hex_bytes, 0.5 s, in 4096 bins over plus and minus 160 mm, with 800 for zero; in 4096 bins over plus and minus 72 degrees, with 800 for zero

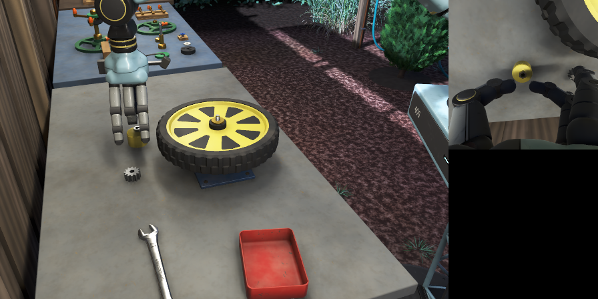R -229 483 899, 1 100 0, 13 0 -99, 24, tips 0 -26 158, 30 103 172, 0 21 160, -30 102 173. Camera 563, 0 54 84, 100 0 0

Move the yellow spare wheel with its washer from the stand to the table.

BBFA694E07D8802807B008007B580A8008887918008607FD80088C791
